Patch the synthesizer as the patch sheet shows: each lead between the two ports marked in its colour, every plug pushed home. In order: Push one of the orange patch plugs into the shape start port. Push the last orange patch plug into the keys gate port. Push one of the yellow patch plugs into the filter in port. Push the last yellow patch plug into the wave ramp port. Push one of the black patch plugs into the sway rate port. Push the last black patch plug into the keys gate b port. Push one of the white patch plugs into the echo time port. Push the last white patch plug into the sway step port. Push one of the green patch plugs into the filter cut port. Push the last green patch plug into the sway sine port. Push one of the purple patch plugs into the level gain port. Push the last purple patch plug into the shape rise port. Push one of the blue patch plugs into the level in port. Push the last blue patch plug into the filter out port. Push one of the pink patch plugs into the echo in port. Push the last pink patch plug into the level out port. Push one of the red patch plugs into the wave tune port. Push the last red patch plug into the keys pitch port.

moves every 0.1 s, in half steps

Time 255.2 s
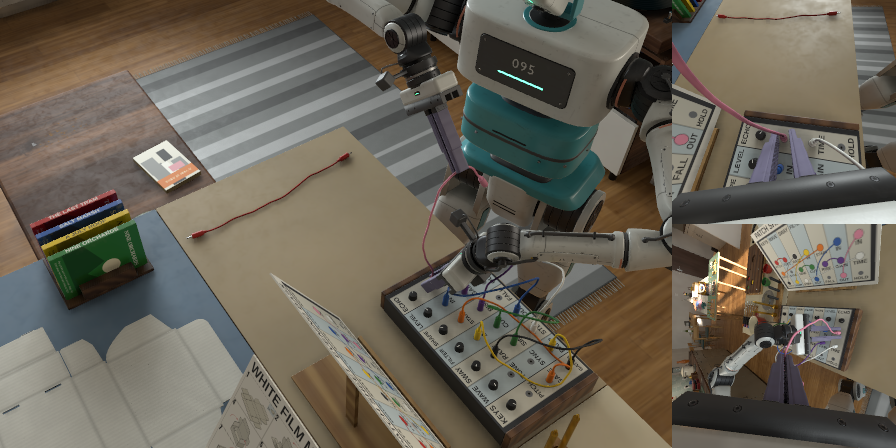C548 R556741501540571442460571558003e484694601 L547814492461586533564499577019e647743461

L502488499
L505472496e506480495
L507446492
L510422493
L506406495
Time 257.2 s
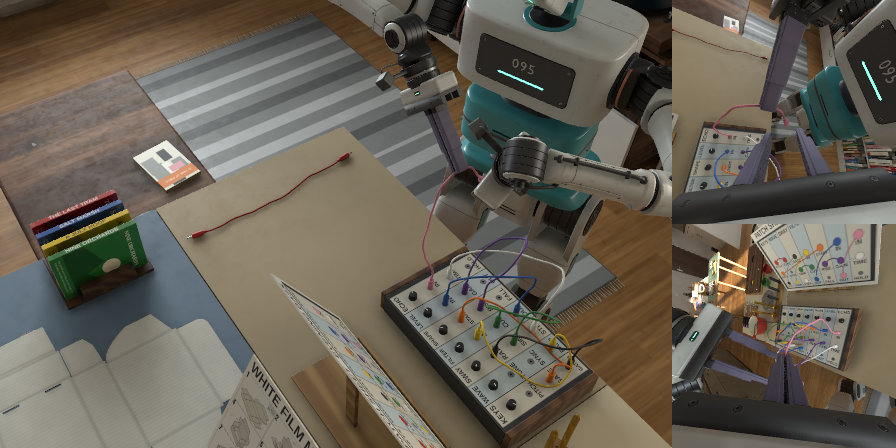C548 R556741501540571442460571558003e484693601 L570747499501579561562452562045e641714460

L507496505
hold
hold
hold
hold
L500506504499502498500
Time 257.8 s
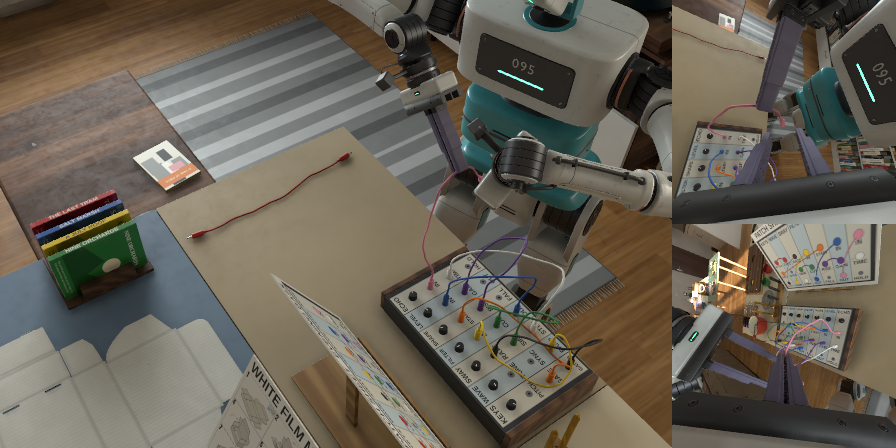C548 R556741501540571442460571558003e484693601 L571746500504578563561448560045e641714460

L499514512
L498524519497502499500
L499530525495502498489
L496532529
L492532530497502499500
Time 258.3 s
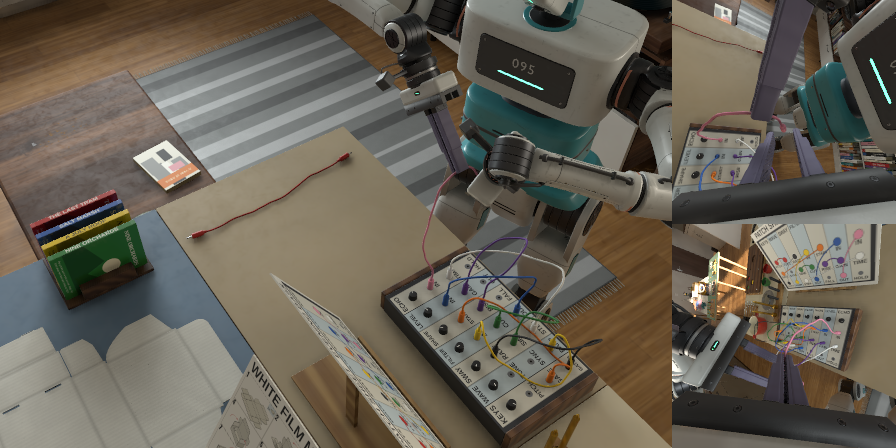C548 R556741501540571442460571558003e484693601 L570753507506579561561449560034e639716460

L493528528
L493520523
L494512516500500500500e492498502
L497506508
L499502503
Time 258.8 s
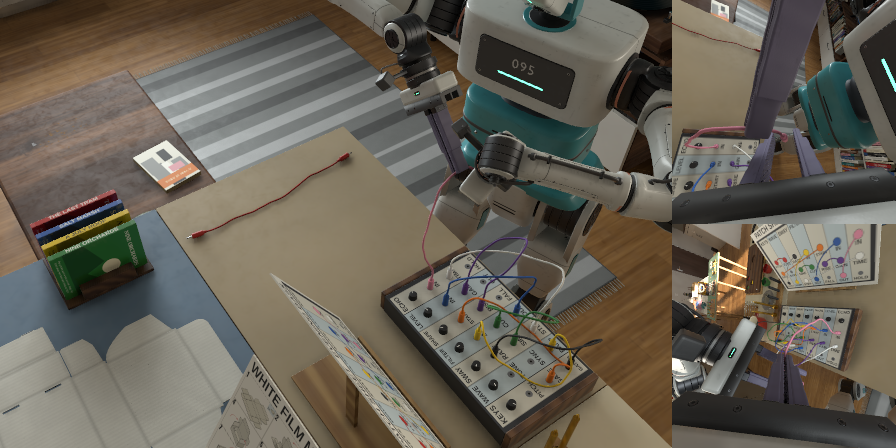C548 R555741501540571442460571558003e484693601 L569757511507580560561449560034e637717460

hold
hold
L500500500500500500466
hold
hold
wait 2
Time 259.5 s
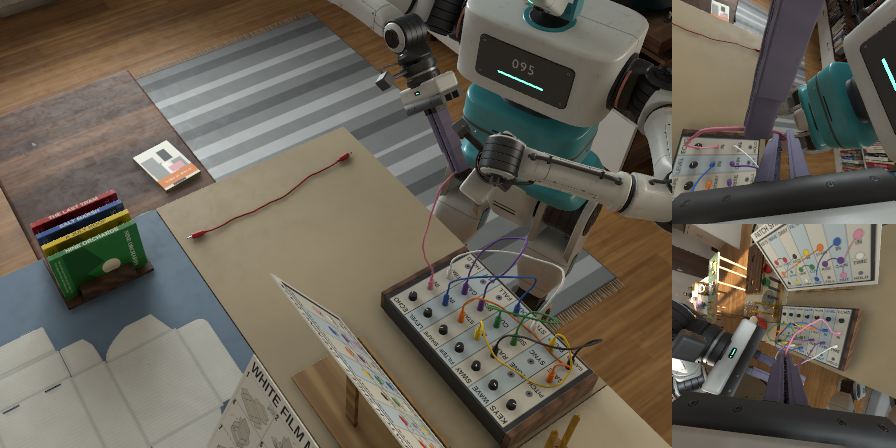C548 R556741501540571442460571558003e484693601 L569757511507580560561449560011e637717460

hold
hold
hold
hold
hold
R500500500500500500523
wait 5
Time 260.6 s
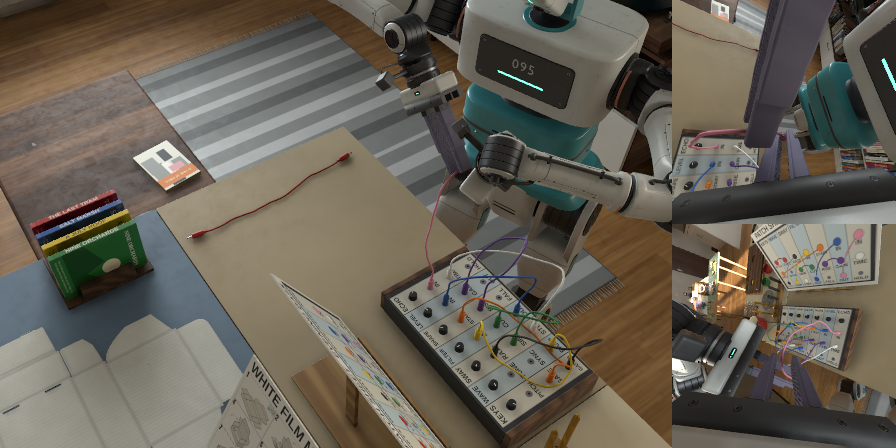C548 R556741501540571442460571558026e484693601 L569757511507580560561449560011e637717460

R497494504
R494484510
R485466520 L501500497498498501500
R472446534 L502500495497498504500
R452450543504500503500 L504500489494496510500
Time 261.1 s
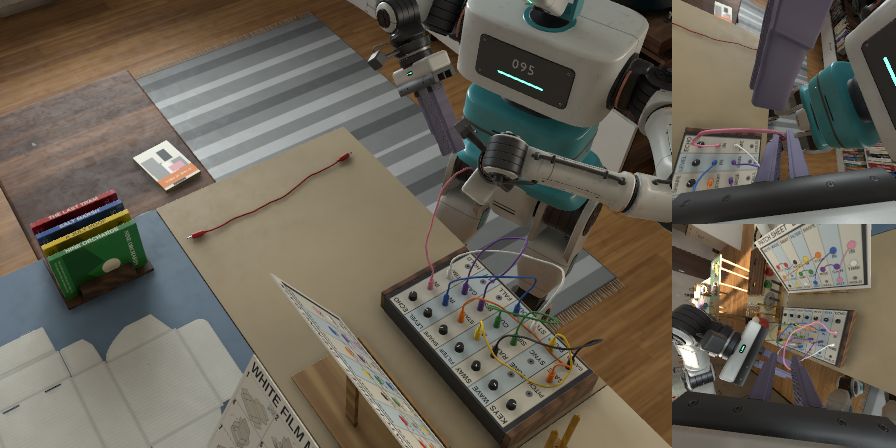C548 R550732507540571442460571558026e483694607 L569758510505581559562451562011e638717460

R430478548510500506500 L507502483488492517500
R413508545513498509500e495520549 L512502474485488520500
R407532541514498511500 L515500471483486524500
R405544537517500512500 L514500469481486525500
R402550536517500512500 L514500469481486525500
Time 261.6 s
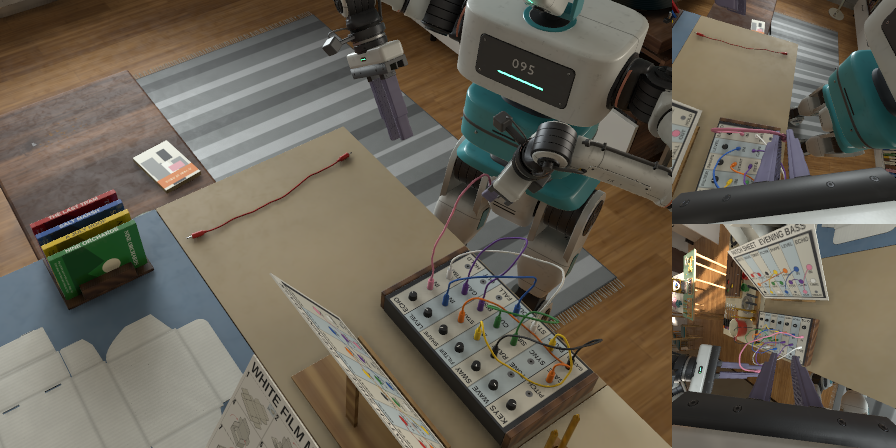C548 R526737519534581451454559566026e482701620 L572758503480588544561476576011e656716459

R401552535517498512500 L514504469483486524500
R404550536517498512500e500514518 L514512469483486524500
R404550536518500514500 L513534472485488523500
R404550536518500514500 L510564480488492517500e559524516
R404552536517500512500 L505586488493494508500
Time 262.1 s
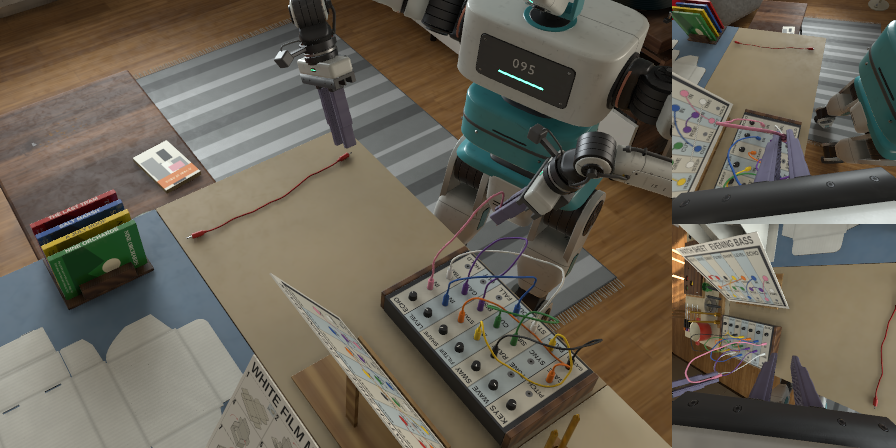C548 R502749527526589463448545572026e481706625 L576766496459587529555498583011e676721463

R404554536515500513500 L500596496
R406554535515500513491 L499598498500500500500
R407554534517500512500 L500598500
R409556533515500513500 L502596499
R410558535515500513500e498504492 L502592499e499528503
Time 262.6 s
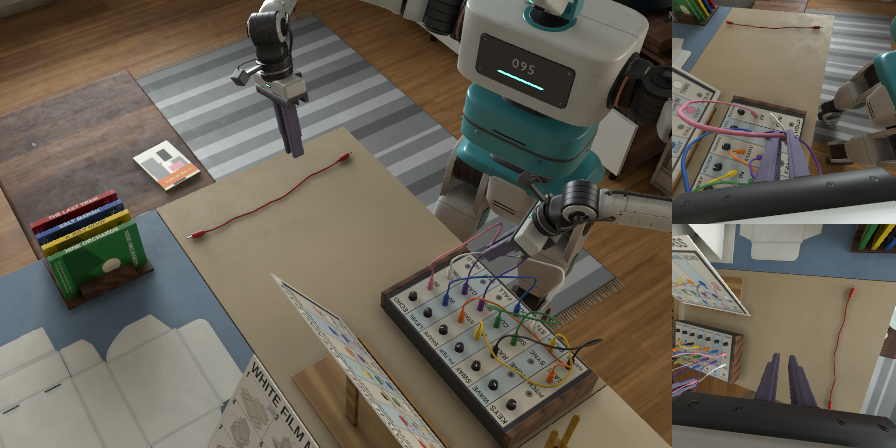C548 R473766538516596478443527578017e480710626 L576796496458586528555499584011e678731464

R410560535515500513500 L500578500e498524501
R413558531514498511500 L500554500e498518501
R416562532514498511500 L499534498
R416566532512500512500 L499520498
R420570528512500512500 L500510500
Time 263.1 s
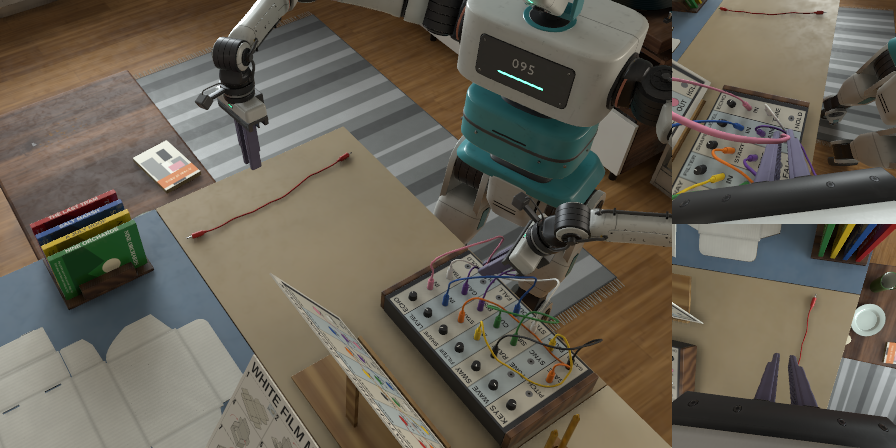C548 R449784547507599492440511580017e479713621 L576808496458586528554500584011e677736464

R428576526512500510500
R439586521509500509500
R451594517508500507500
R466596512505500506500
R480594505503500505500e498530479
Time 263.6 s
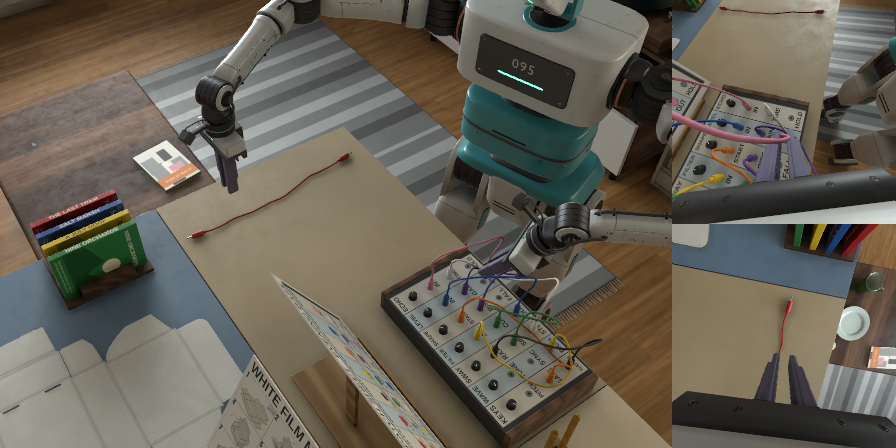C548 R436809553501600500440501580017e477720612 L576808496458586528554500584011e677736464

R491576500e499522480
R497550499
R500528500
hold
hold
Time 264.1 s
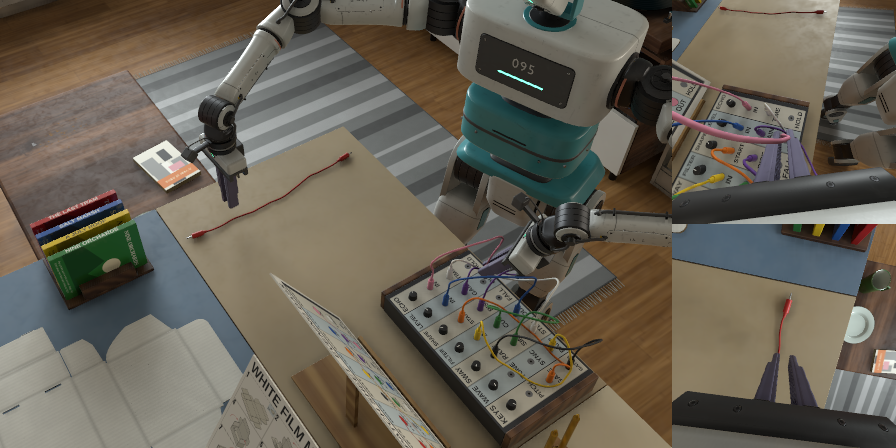C548 R435818553500600500440500580017e477725609 L576808496458586528554500584011e677736464

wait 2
L500502500
L500506500
L500510500
L500512500
L500514500
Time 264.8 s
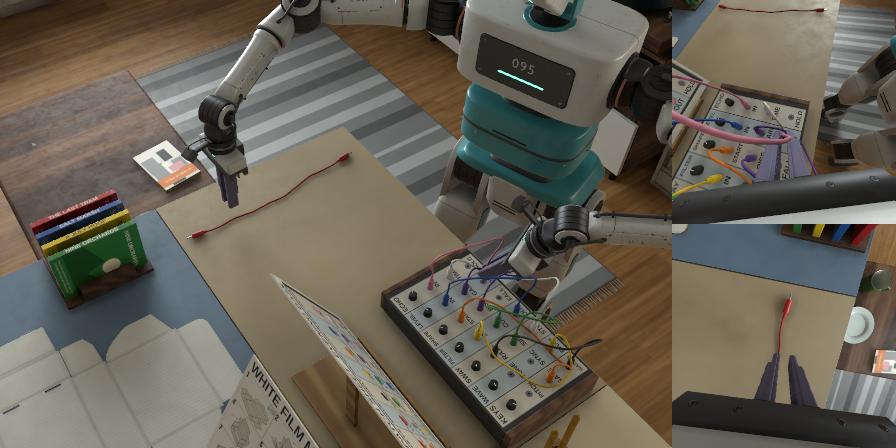C548 R435818553500600500440500580017e477725609 L576809496458586528554500584011e677737464

L500514500
L500510500
L500508500
hold
hold
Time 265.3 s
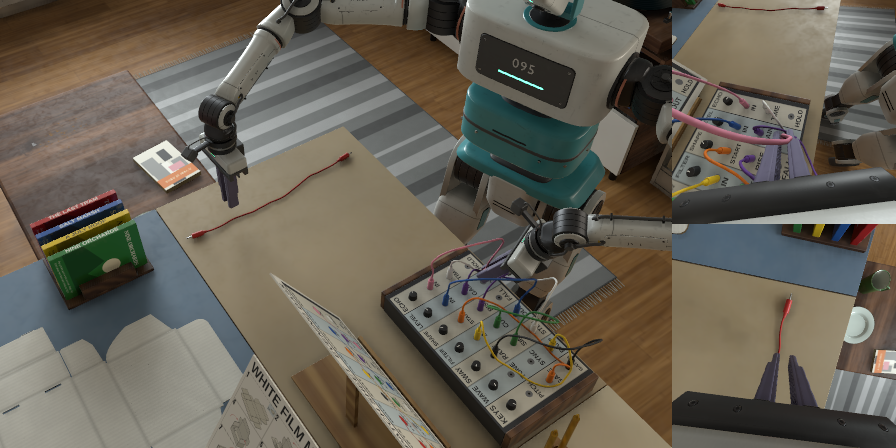C548 R435818553500600500440500580017e477725609 L576811496458586528554500584011e676738464

R501506497500502500500 L500510500
R504514494500504500500 L500514500
R507524492500508500500 L500518500
R510532488500510500500 L500522500
R508538489500508500500 L500524500
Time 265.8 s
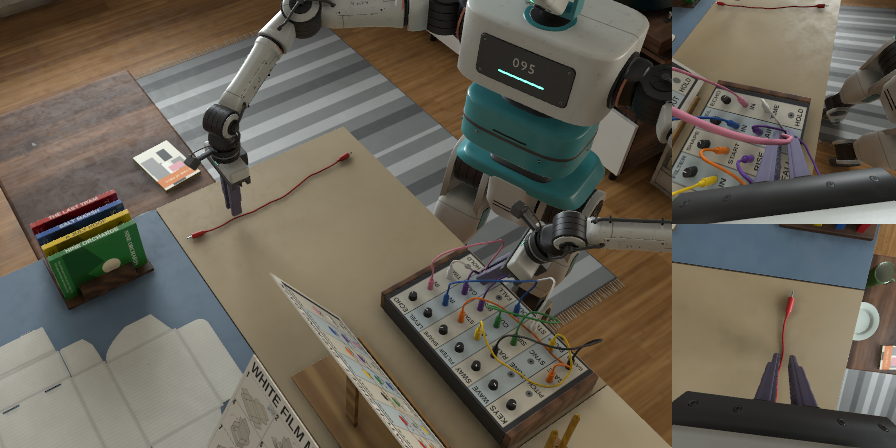C548 R437824551500600500445500583017e477727607 L576814496457586528554500584011e676738464

R505538493500508500500 L500522500
R503530496
R501522497
R498514496 L502512499
R497508499 L502504499
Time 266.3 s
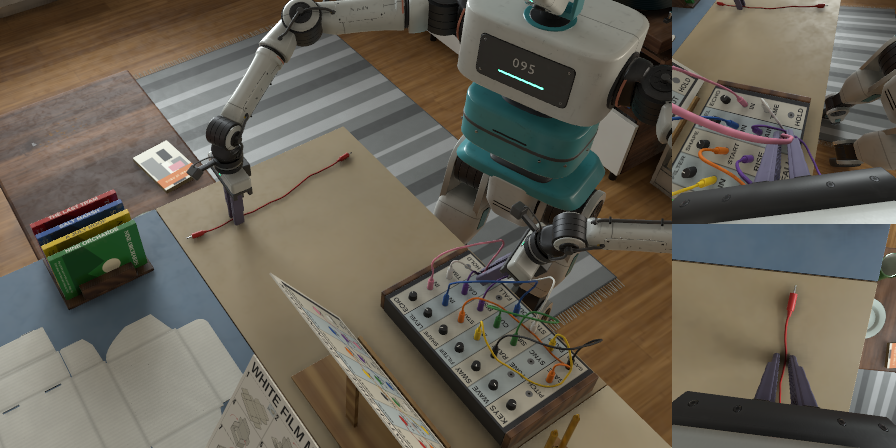C548 R438830550500600500447500585017e478730605 L576814496457586528555500584011e676739464

hold
hold
R497506499500500500483
hold
hold
hold
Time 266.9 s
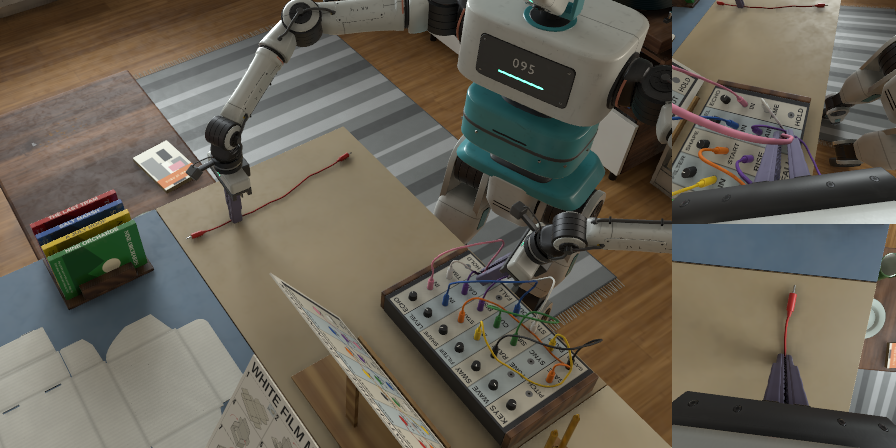C548 R437830550500600500448500585002e478730605 L576814496457586528554500584011e676739464

R500504500
R500494500
R500478500
R500448500
R502422499
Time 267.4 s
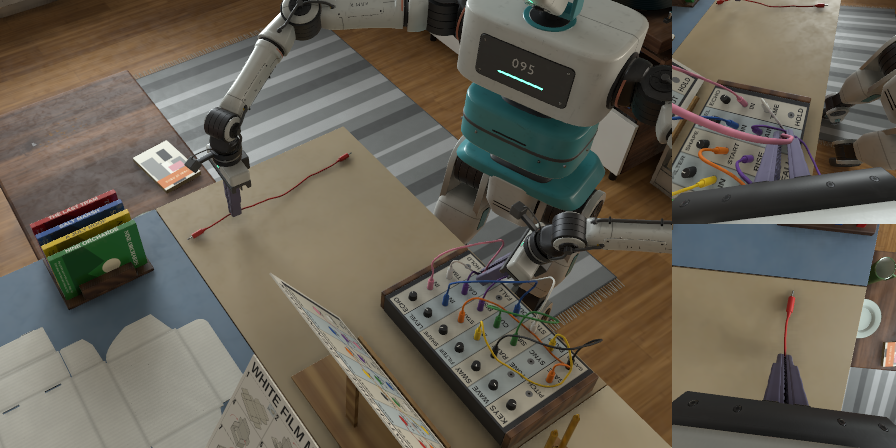C548 R438822550500600499447500585002e477727607 L576814496457586528554500584011e676739464

R502408499497500499500
R503402501494500496500e501456530
R508398503491502495500e504460536 Le500500500
R511398504489502492500
R513398505484504490500
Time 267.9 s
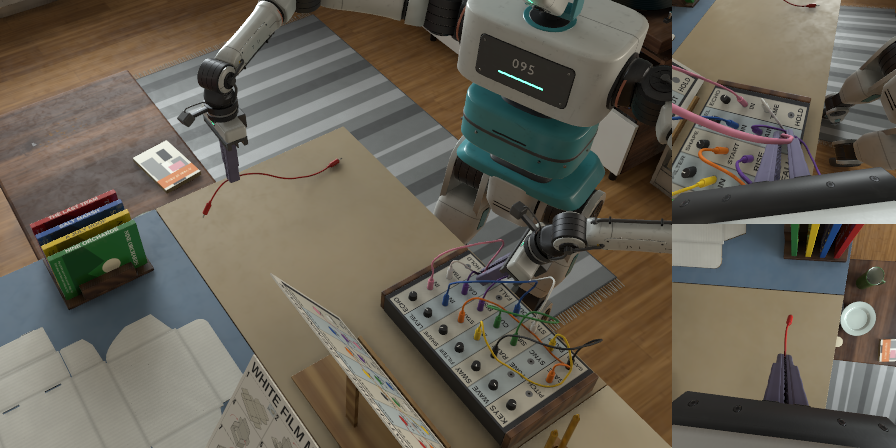C548 R439794551504599491449510585002e478717617 L576814496457586528554500584011e676739464

R517400503480504490500
R520400504477504489500
R519400506478504486500
R519400506478504486500
R520398504476504487500
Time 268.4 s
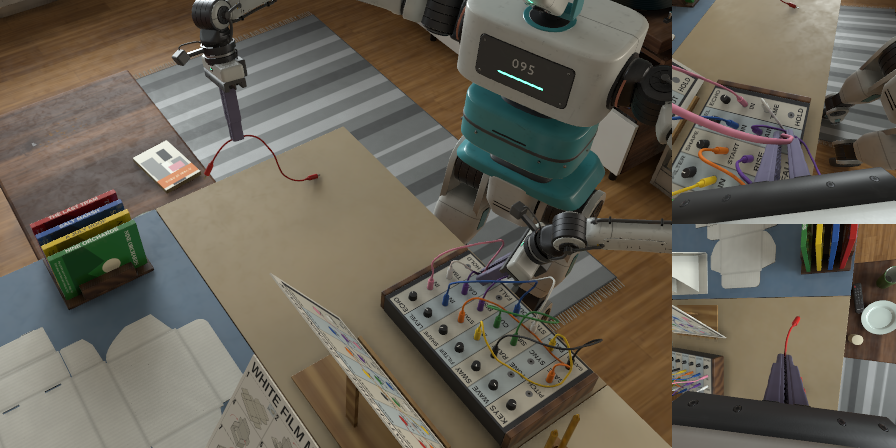C548 R444768552512595471454531583002e481714631 L576814496457586528554500584011e676739464

R520398504476504487500e513486531
R518398505476504487500e509490522
R518396505476504487500e510494522
R517400507476506487500
R516404506479504488500
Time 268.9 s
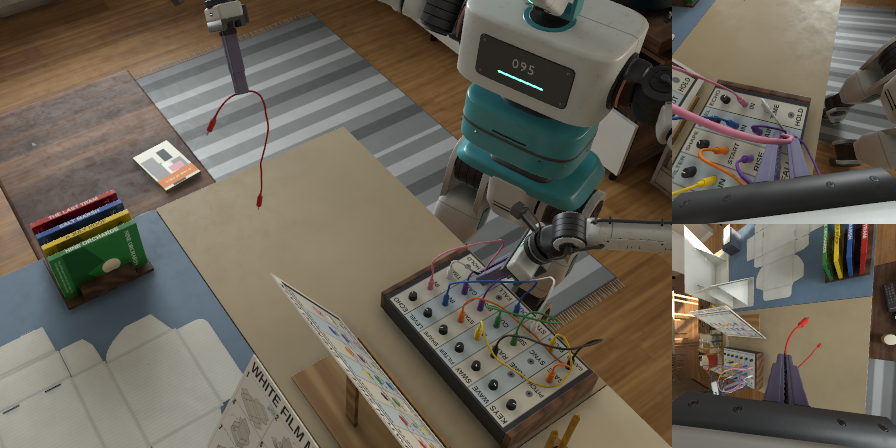C548 R450736554521582447464557573002e484712638 L576814496457586528554500584011e676739464

R515416504481502489500
R510440502486502494500
R505464502491502495500
R502484499
hold
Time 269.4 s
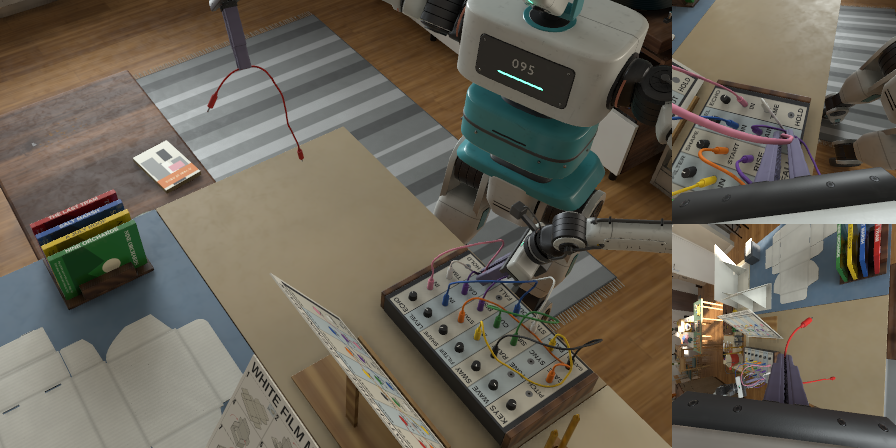C548 R452724555525575439468566568002e484711639 L576814496457586528554500584011e676739464

hold
R500502500
hold
hold
hold
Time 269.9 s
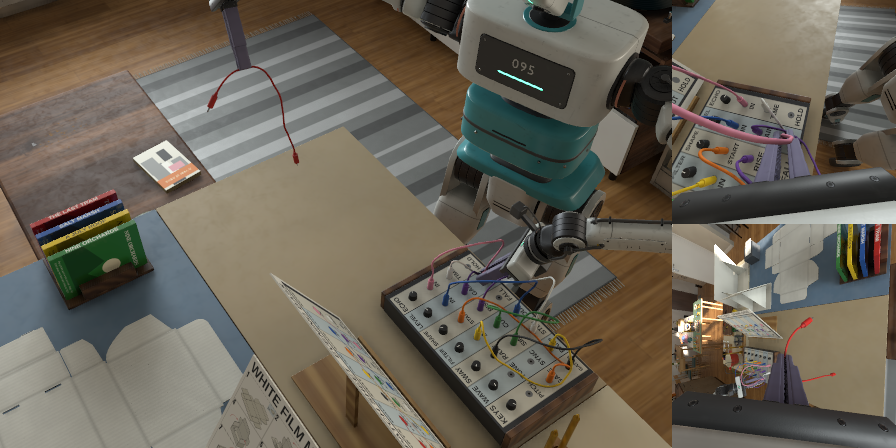C548 R452725555525576439468565568002e484711639 L576814496457586528554500584011e676739464

hold
hold
hold
hold
hold
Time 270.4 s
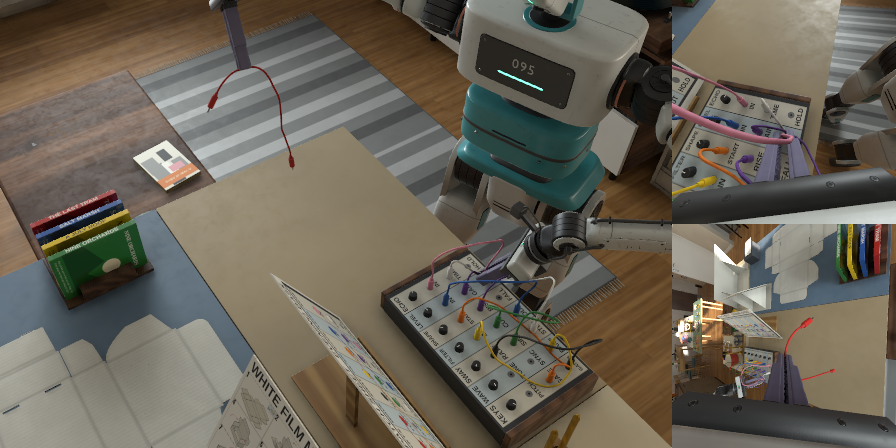C548 R452725555525576439468565568002e484711639 L576814496457586528554500584011e676739464

hold
hold
hold
hold
hold
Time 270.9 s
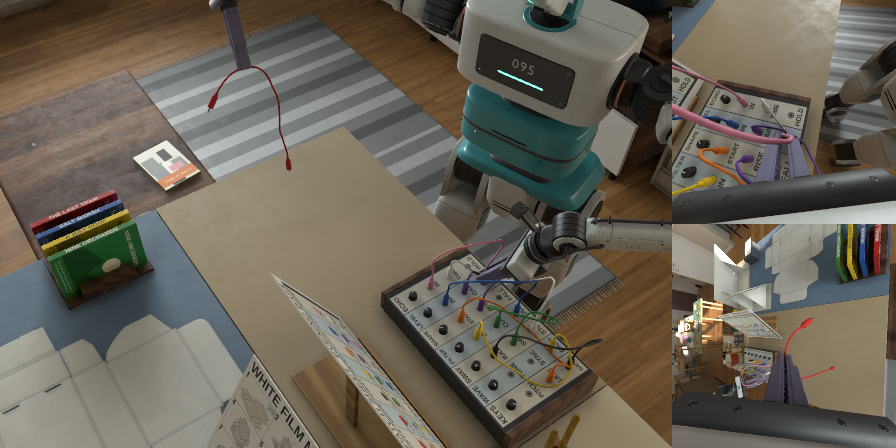C548 R452725555525576439468565568002e484711639 L576814496457586528554500584011e676739464

hold
hold
hold
hold
hold
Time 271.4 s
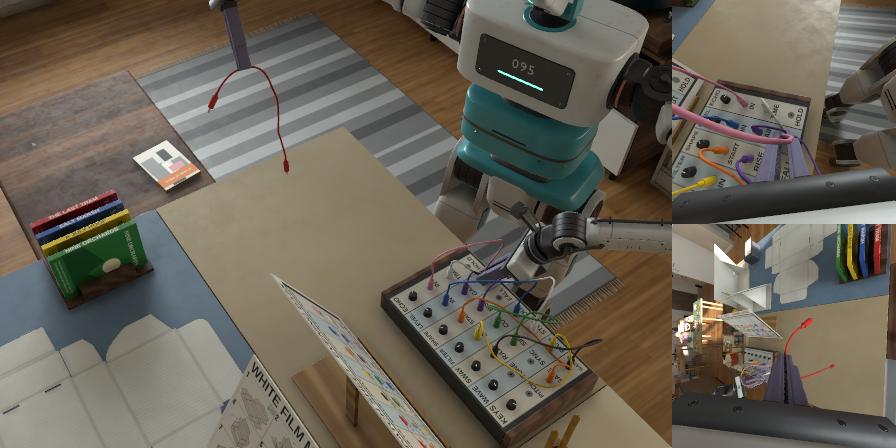C548 R452725555525576439468565568002e484711639 L576814496457586528554500584011e676739464

hold
hold
hold
hold
hold
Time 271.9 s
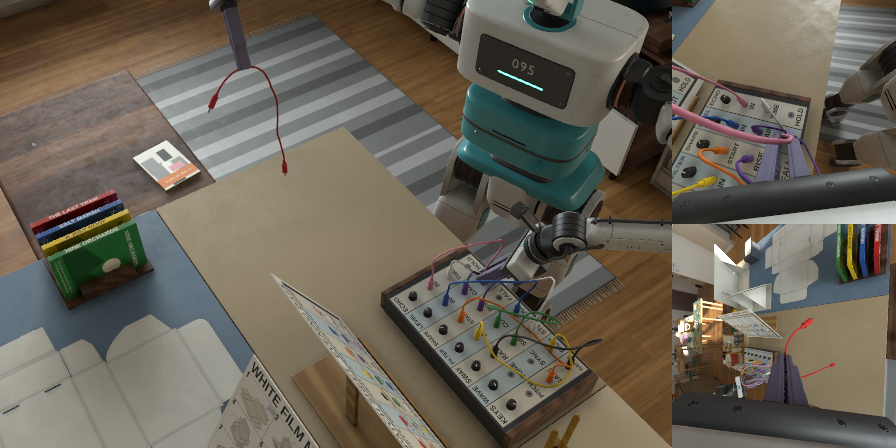C548 R452725555525576439468565568002e484711639 L576814496457586528554500584011e676739464

hold
hold
hold
hold
hold
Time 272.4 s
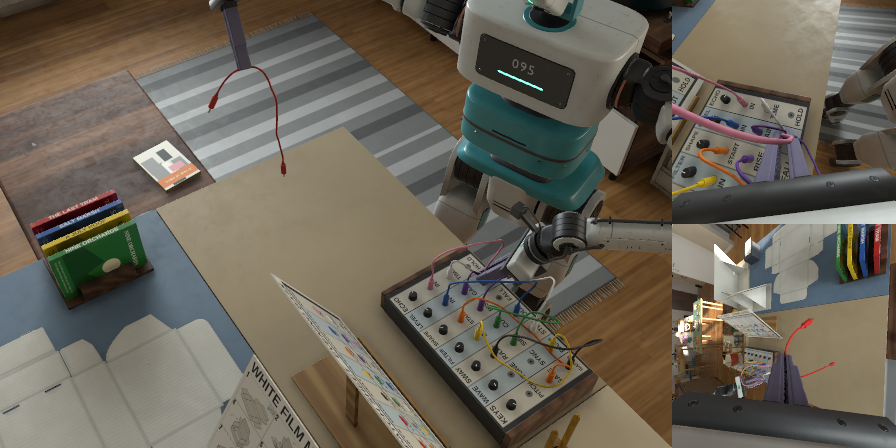C548 R452725555525576439468565568002e484711639 L576814496457586528554500584011e676739464

hold
hold
hold
hold
hold
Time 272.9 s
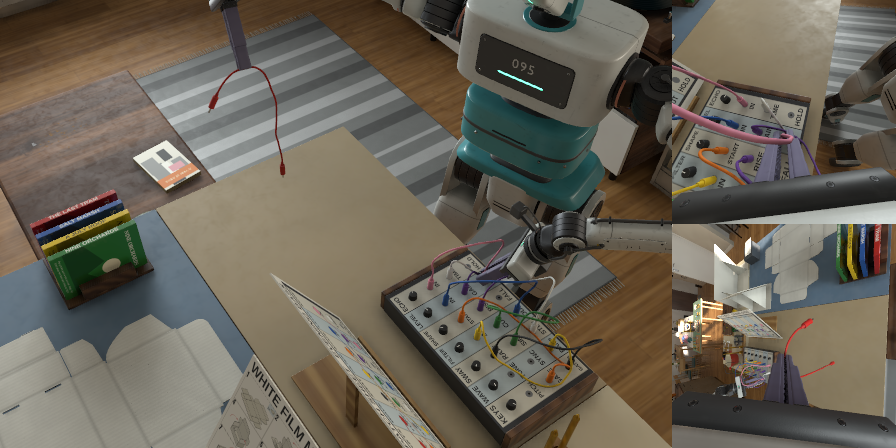C548 R452725555525576439468565568002e484711639 L576814496457586528554500584011e676739464

hold
hold
L500504500500500500510
L500504500500500500508
hold
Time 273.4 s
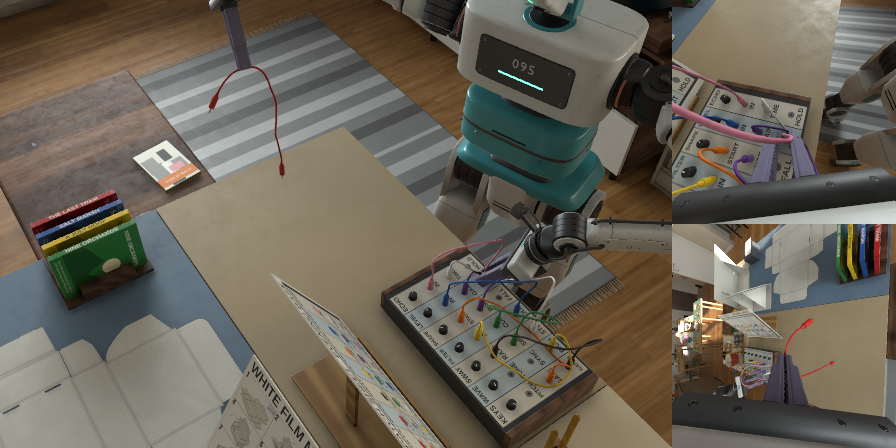C548 R452725555525576439468565568002e484711639 L576814496457586528554500584021e677739464

L500502500
hold
hold
R502498499 L502498499
R505496496498500501500 L504486498
R511492490497500499500 L505470497
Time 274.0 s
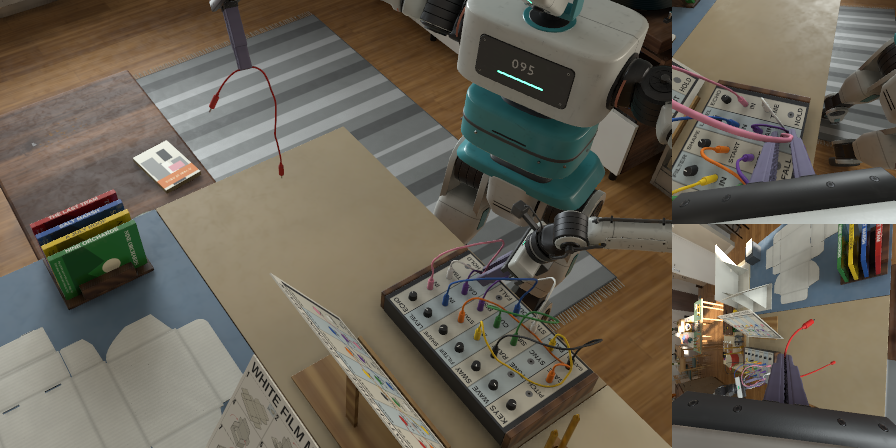C548 R452724554525575439468566568002e484711639 L576813496457586528554500584019e677738464

R522484481496502497500 L508444494
R529476473496502497500 L510422493
R535468467495500498500 L506406495
R541464460495500498500 L502398499e505456497
R545462456492500497500 L500396500
